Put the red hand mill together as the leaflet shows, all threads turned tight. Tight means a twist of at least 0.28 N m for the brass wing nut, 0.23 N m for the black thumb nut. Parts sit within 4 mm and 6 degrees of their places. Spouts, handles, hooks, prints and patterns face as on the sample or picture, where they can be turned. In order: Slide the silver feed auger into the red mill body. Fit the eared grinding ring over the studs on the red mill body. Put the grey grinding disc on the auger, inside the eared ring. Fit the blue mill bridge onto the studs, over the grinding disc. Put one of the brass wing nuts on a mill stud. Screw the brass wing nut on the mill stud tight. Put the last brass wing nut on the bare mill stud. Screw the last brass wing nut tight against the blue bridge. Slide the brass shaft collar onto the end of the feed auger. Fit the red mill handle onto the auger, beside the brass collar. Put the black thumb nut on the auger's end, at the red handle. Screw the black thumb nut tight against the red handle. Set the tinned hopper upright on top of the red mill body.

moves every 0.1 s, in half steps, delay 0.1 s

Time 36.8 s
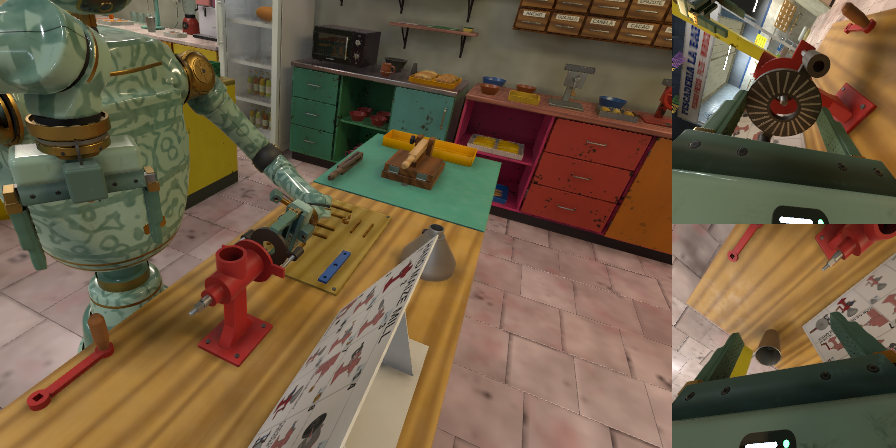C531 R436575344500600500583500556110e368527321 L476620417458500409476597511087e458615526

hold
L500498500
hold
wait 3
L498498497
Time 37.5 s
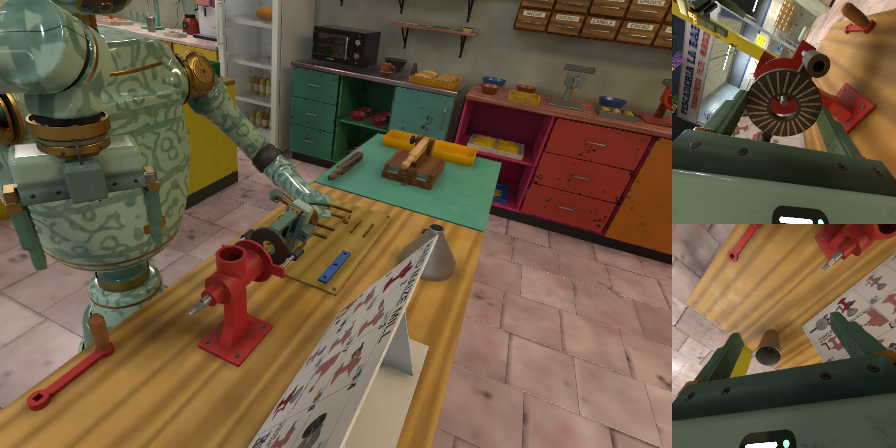C531 R436575344500600500583500556110e368527321 L476620417458500409476596511087e458615526

L496498493
L493498490
L493498490
L495498489
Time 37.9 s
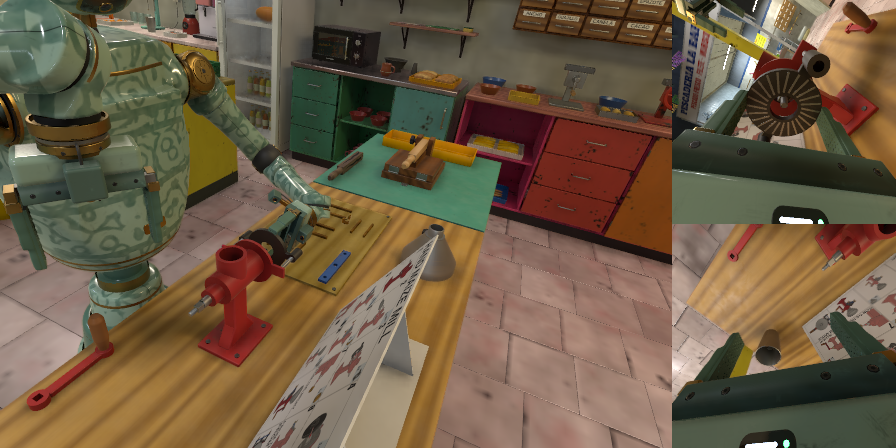C531 R436575344500600500583500556110e368527321 L475620415458500409476596511087e458615525

L495498489
L495498492
L495498492
L493498490
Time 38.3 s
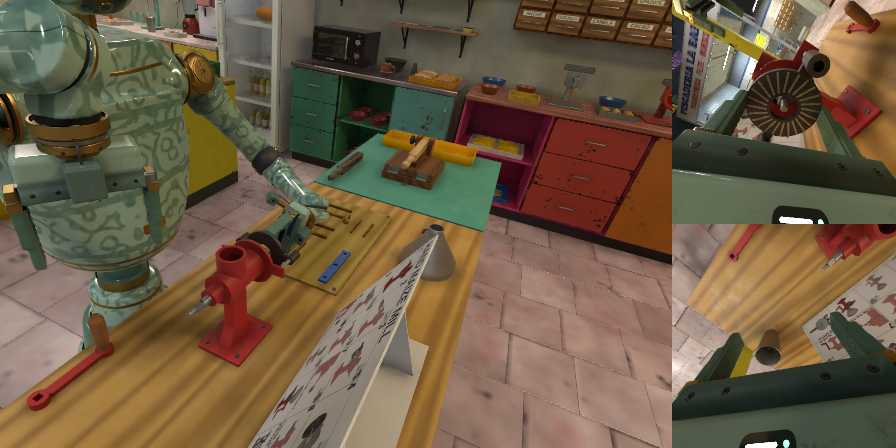C531 R436575344500600500583500556110e368527321 L474620413458500409476596511087e458616524

L493498490
L493498490
L495498492
L495498492
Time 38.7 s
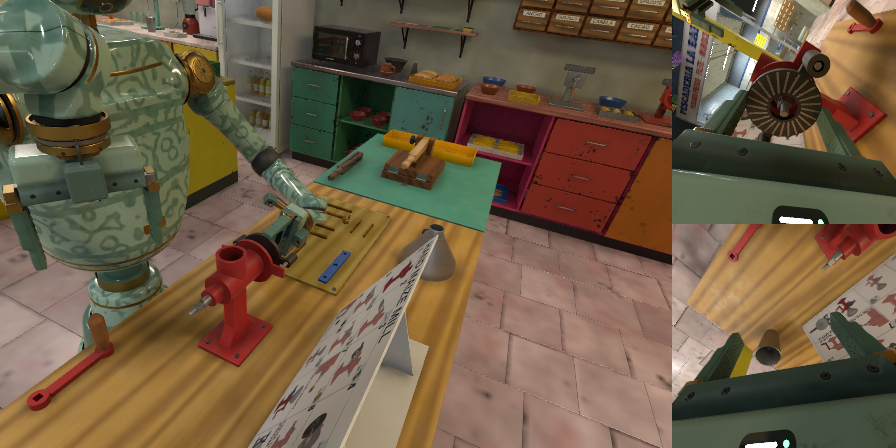C531 R436575344500600500583500556110e368527321 L473620410458500409476596511087e458616522

L493498490
L495498489
L496500491
L495500492
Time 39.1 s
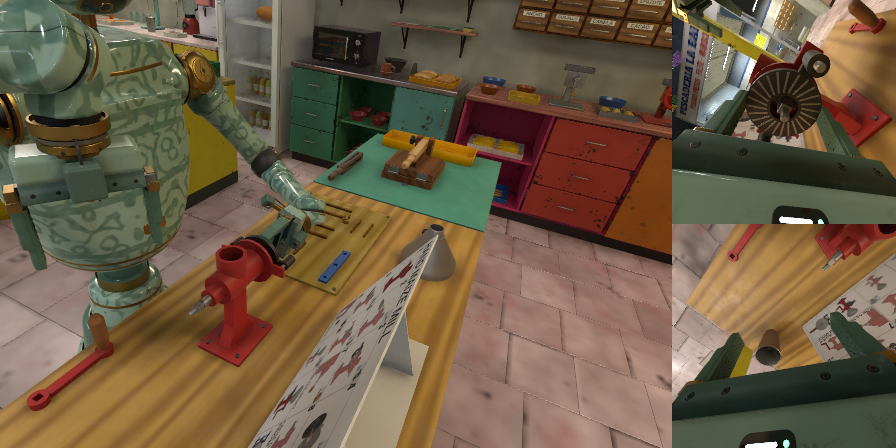C531 R436575344500600500583500556110e368527321 L472620408458500409476597511087e458617520

L493500490
L493498490
L493498490
L495498492
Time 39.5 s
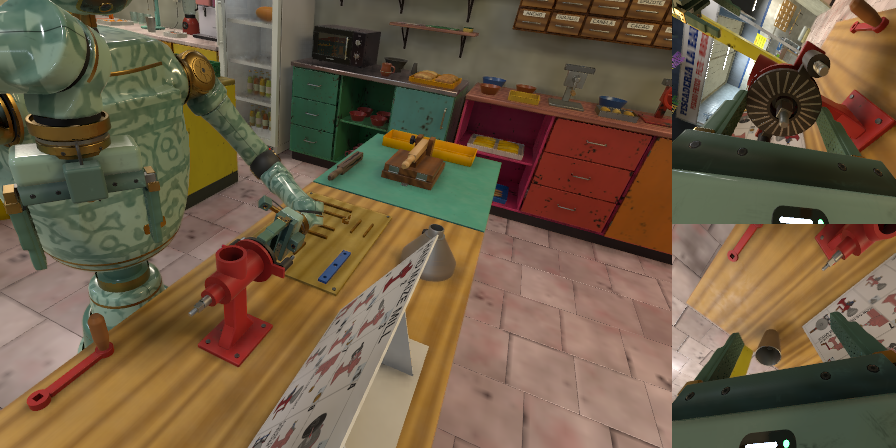C531 R436575344500600500583500556110e368527321 L471620406458500409476596511087e458617519

L495498492
hold
L500498500
hold
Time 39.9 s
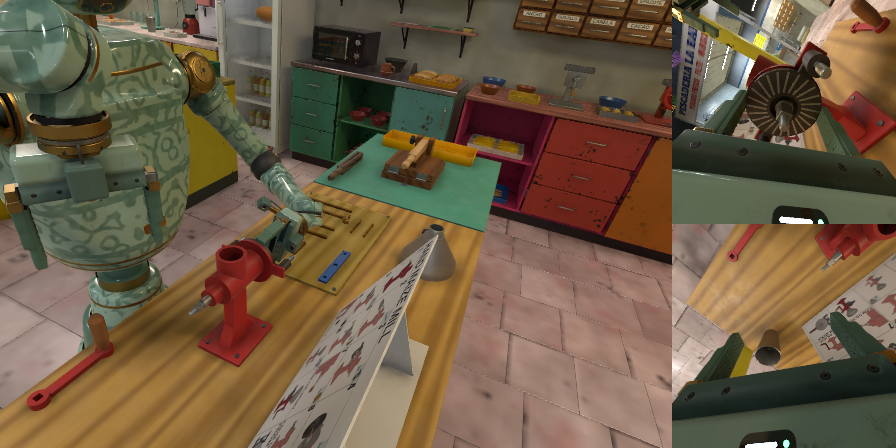C531 R436575344500600500583500556110e368527321 L471620405458501409476596512087e459617518

hold
hold
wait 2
L498500501500500500518
hold
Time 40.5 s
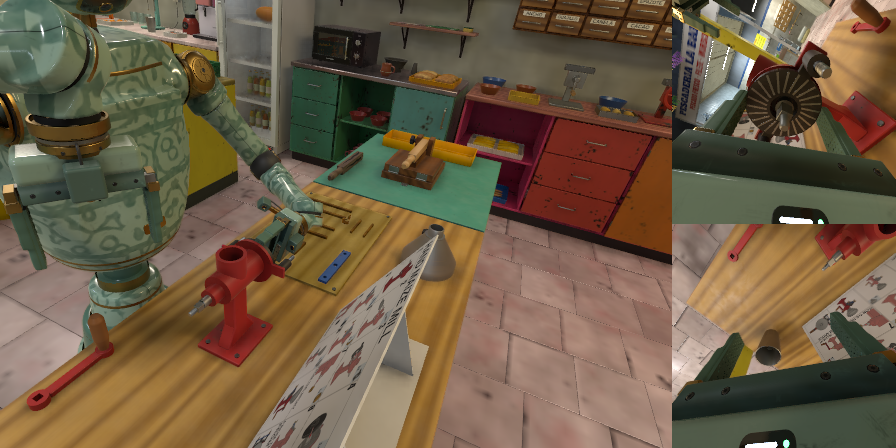C531 R436575344500600500583500556110e368527321 L471620405458501409476596511088e458617518

hold
hold
hold
hold
L505500511
